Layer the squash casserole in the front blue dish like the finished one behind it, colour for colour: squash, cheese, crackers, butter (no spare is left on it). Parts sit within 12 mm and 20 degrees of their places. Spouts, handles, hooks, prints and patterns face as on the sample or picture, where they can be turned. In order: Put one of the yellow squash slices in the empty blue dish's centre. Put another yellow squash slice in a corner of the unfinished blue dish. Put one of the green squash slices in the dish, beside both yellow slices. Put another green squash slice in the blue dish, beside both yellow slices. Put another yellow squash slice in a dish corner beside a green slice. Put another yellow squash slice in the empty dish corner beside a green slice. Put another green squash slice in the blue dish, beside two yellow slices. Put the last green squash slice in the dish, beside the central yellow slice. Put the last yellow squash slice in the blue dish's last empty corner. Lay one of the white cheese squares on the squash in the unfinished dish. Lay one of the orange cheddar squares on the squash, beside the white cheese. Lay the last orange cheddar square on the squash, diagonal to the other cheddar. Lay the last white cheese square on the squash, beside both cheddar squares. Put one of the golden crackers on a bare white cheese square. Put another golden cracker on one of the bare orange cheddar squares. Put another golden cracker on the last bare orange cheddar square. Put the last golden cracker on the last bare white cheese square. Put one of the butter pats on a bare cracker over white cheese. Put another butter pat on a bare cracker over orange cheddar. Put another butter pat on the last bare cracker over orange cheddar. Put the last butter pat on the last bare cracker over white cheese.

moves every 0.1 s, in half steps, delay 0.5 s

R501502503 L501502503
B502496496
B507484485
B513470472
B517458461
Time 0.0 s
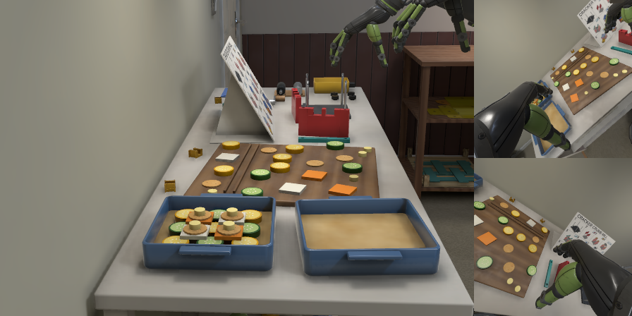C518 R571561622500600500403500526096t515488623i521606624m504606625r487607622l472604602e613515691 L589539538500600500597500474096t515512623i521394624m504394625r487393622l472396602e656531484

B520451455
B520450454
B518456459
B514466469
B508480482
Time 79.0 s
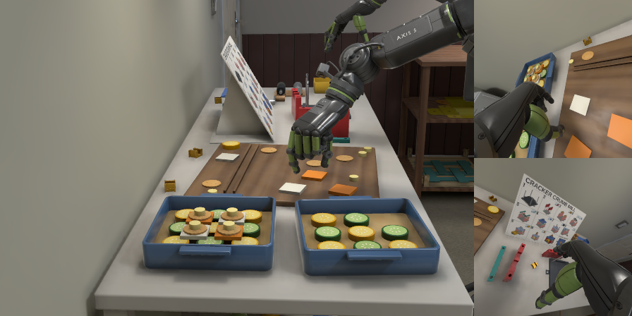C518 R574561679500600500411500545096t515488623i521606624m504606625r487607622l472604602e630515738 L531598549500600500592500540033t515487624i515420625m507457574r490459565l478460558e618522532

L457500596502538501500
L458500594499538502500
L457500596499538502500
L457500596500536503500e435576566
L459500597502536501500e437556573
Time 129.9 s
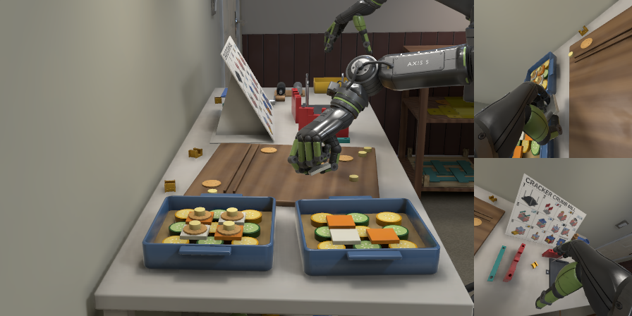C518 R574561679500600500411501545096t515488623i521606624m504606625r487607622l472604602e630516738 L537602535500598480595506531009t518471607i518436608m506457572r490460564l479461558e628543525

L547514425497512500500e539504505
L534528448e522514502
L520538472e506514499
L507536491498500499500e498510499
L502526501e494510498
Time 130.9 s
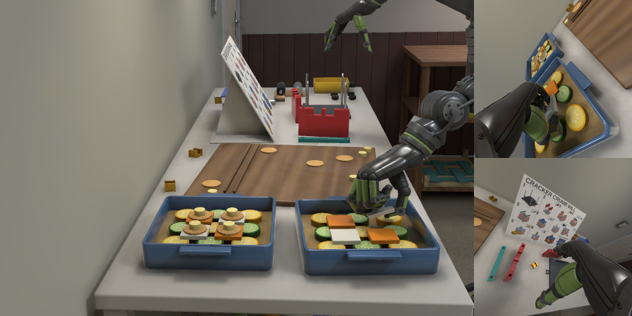C518 R574561679500600500411501545096t515488623i521606624m504606625r487607622l472604602e630516738 L559610499496597475600504499009t518471607i518436608m506457573r490460565l479461558e655539525

hold
L499502504
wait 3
Li500499500l500500501
Lt499502500i499497500
Lt499504500i499496499m500500501r500500501
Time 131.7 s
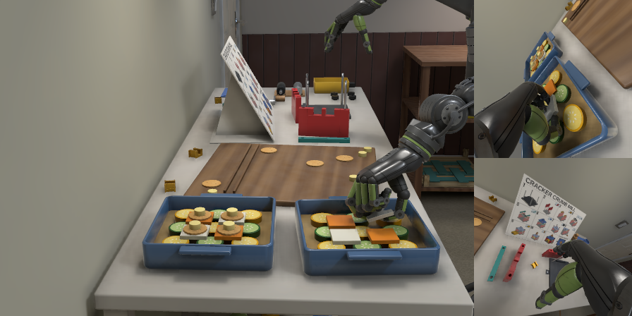C518 R574561679500600500411501545096t515488623i521606624m504606625r487607622l472604602e630515738 L559611500496597474600504499009t518471607i518436608m506457573r490460565l479461558e654540525

Lt499505500i499496500
hold
Li500499500
Lt500503500i500497500
hold
hold
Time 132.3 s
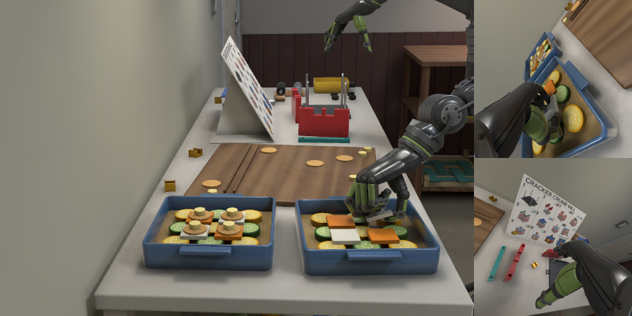C518 R574561679500600500411500545096t515488623i521606624m504606625r487607622l472604602e630515738 L559611500496597474600504499014t517474607i517432608m506457574r490460565l479461559e654540525

hold
Lt499506500i499494499
L502500501
Lt499504500
hold
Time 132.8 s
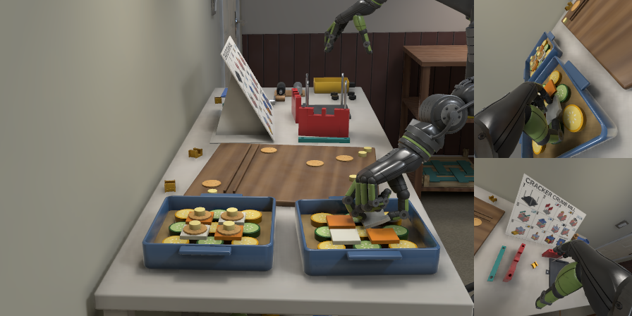C518 R574561679500600500411500545096t515488623i521606624m504606625r487607622l472604602e630515738 L559611500496597474600504499021t517478607i517428608m506457574r491460566l479461559e654540525

L500498503
L500496503
L500490503i500501500
L500480503
L486470514
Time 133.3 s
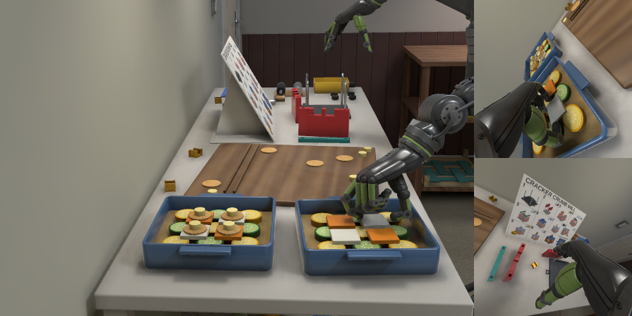C518 R574561679500600500411500545096t515488623i521606624m504606625r487607622l472604602e630515738 L559611500496597474600504499029t516484607i516422607m506457574r491460566l479461559e654540525

L464466533
L442474554500498500500
L427486567503492500500
L419496573504484501500e427510496
L416500574508476503500e417524498
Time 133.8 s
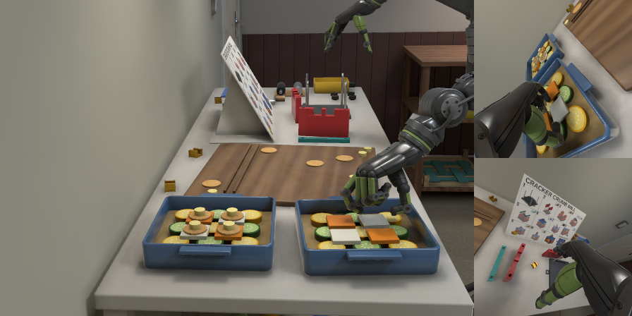C518 R574561679500600500411500545096t515488623i521606624m504606625r487607622l472604602e630515738 L559608500496597474600504499029t516484607i516423607m506457574r491460566l479461559e655539525

L416498574509472505500e412522504
L417498572509470505500e407522511
L419502573509468502500e401528519
L416500574510468503500
L417502572509468505500
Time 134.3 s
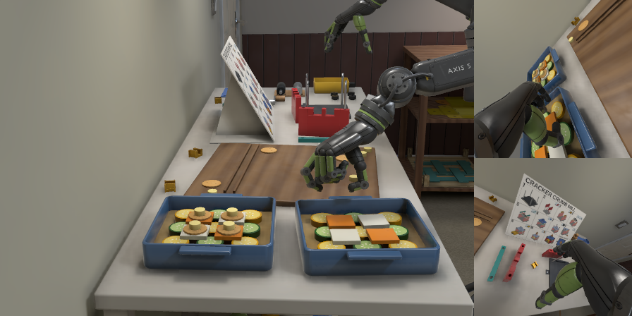C518 R574561679500600500411500545096t515488623i521606624m504606625r487607622l472604602e630516738 L540603516498597477600504508029t516484607i516423607m506457574r491460566l479461559e641538524

L418500571508468503500
L419500573508468503500
L419500573509470505500
L420502572509470505500
L423506569509470505500
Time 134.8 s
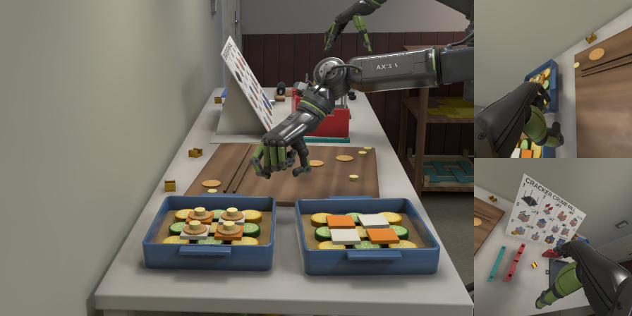C518 R574561679500600500411500545096t515488623i521606624m504606625r487607622l472604602e630515738 L517603536501599486593505537029t516484607i516423607m506457574r491460566l479461559e615545528

L432512561508472503500e426512584
L447518547506478502500e440506575
L465522534503484502500
L484522518
L495516506500498503500
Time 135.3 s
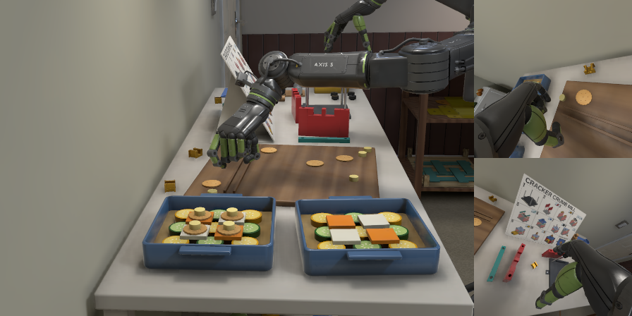C518 R573561679500600500411500545096t515488623i521606624m504606625r487607622l472604602e630515738 L492603558500600496576503565029t516484607i516423607m506457574r491460566l479461559e583552549

hold
L502502501500500500500
hold
hold
L503512500
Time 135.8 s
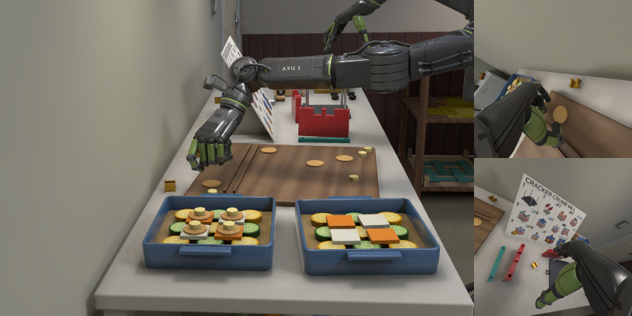C518 R573561679500600500411501545096t515488623i521606624m504606625r487607622l472604602e630515738 L483608565500600499567501575029t516484607i516423607m506457574r491460566l479461559e574554562

L503524500
L502534501
L502536501
L503530500
L502518501
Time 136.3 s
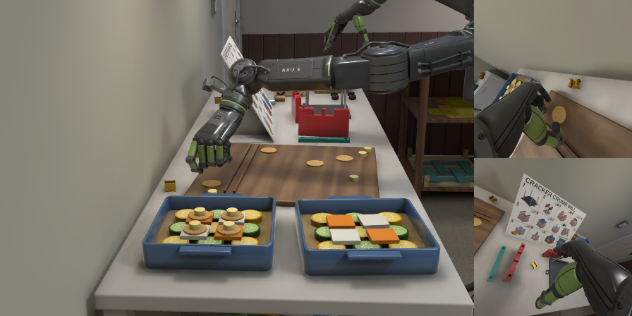C518 R573561679500600500411501545096t515488623i521606624m504606625r487607622l472604602e630515738 L482610565499600499566501575029t516484607i516423607m506457574r491460566l479461559e573555563

hold
L503508500t501500500
hold
hold
L503506500t501495500i500505501
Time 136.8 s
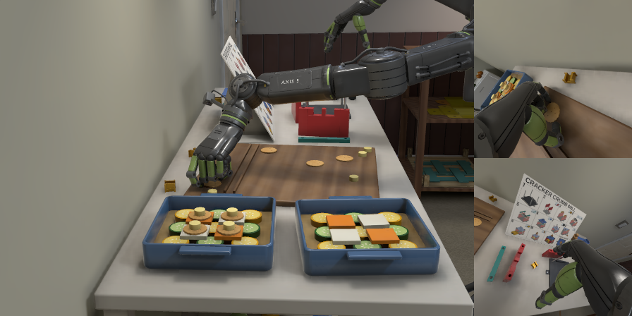C518 R573561679501600500411501545096t515488623i521606624m504606625r487607622l472604602e630516738 L482617566499600499567501575029t515484607i516423607m506457574r491460566l479461559e573558564

hold
L503504500i500505500
Lt501497500i501505500
Lt500501500i500501500
Lt500499499i500503499m500500499r500500499l500500499
Lt500497499i501505499m500500497r500500497l501500497
Lt500496499i501505499
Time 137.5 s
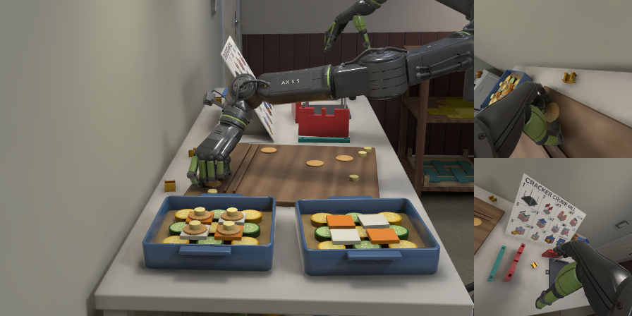C518 R573561679500600500411501545096t515488623i521606624m504606625r487607622l472604602e630516738 L482617565499600499566501575023t516479606i516426607m506457574r491460566l479461559e573558564

Lt500494499i501507499m500500497r500500497l501499497
Li501507498m500500497r499500497l500500498
Lm500500497l500500498
Lm500500497r500500497l500500498
hold
L502498501m500500497r500499497l500499498
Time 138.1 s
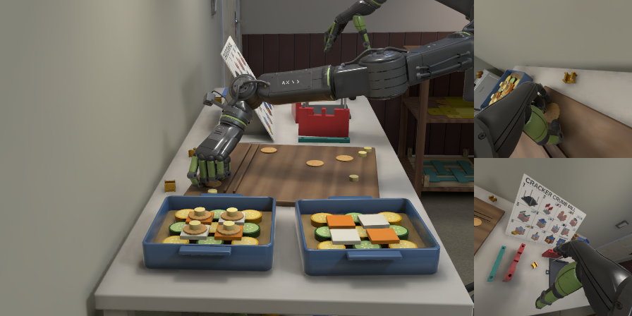C518 R574561679500600500411501545096t515488623i521606624m504606625r487607622l472604602e630516738 L482617565499600499566501575022t516480606i517427607m506457571r491460563l479461557e573558564

L502484501
L508462496m500500497l500499498
L516440487m500499498r500499499
L529438464
L548456439500502500500
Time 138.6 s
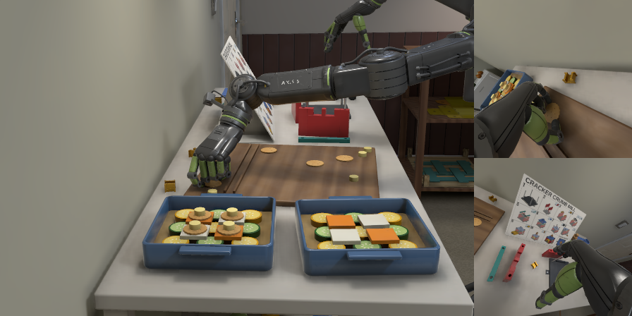C518 R573561679500600500411501545096t515488623i521606624m504606625r487607622l472604602e630516738 L482617565499600499566501575022t516480607i517427607m506457567r490460559l479460553e573558564

L562476422t501493498m500499499r499499499l500499500
L567490415500502500500
L567498415
L569500417500504500500
L569500417
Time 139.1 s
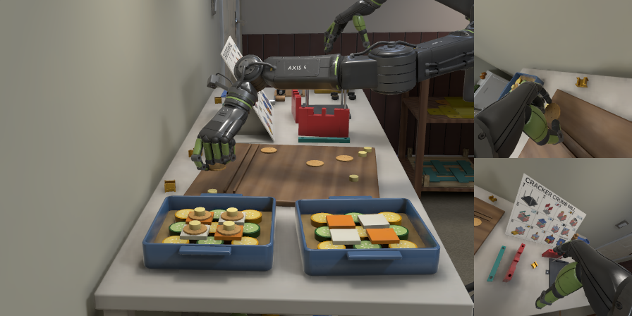C518 R573561679501600500411501545096t515488623i521606624m504606625r487607622l472604602e630515738 L486605560499600499567502575023t516480607i517428607m506456564r490458557l478459551e576554558

L568500414501502498500
L568502414501502498500
L567500415500502500500
L567500415500502500500e569488471
L567500415500504500500e570490476
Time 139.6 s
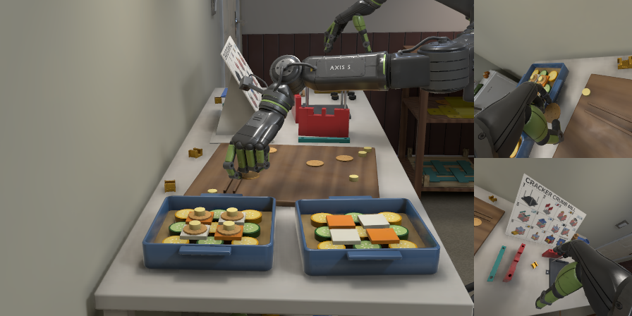C518 R573561679501600500411501545096t515488623i521606624m504606625r487607622l472604602e630516738 L504603537499600499569502573023t517480607i517428607m506455563r489458556l478458551e595550539

L567500415
L567500415500502500500
L562504422
L557508428
L545516444
